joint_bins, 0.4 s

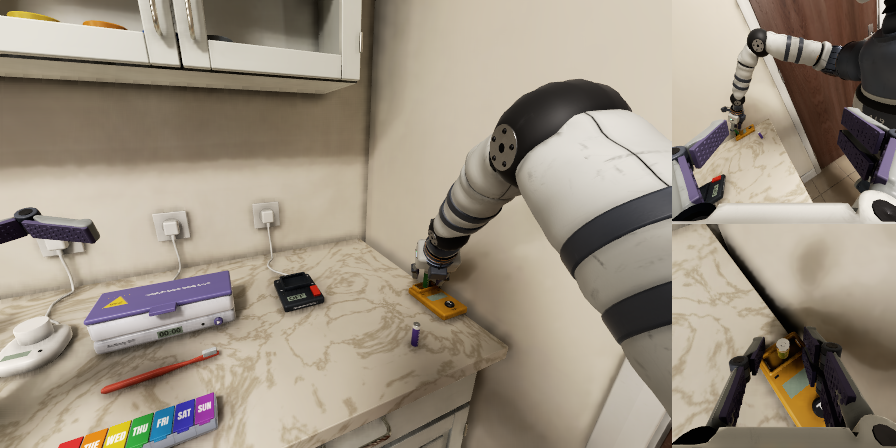R joints 139 13 -21 84 -15 -6 -152, 545 -489 61, 55 -38 -74, -57 -82 0, 45. L joints 143 53 46 100 19 -71 61, 317 88 293, -29 -95 -14, -87 32 -38, 120. Torso joints 442. Camera 88 -38 402, 87 -38 -33, -40 -92 0

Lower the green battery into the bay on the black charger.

128 129 128 127 128 127 128 11 128 128 128 128 128 128 128 255 128
